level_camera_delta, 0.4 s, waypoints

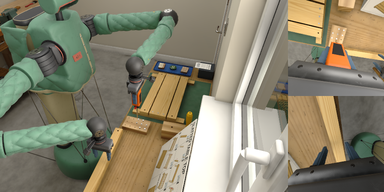R -201 930 664, 0 100 0, -96 0 27, 57. L -40 793 931, 2 100 0, -32 1 -95, 42. Base. Camera 1009, 0 64 77, 100 0 0

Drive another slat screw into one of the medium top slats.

R501500501500500500500 L497509497499500500490 B500500500
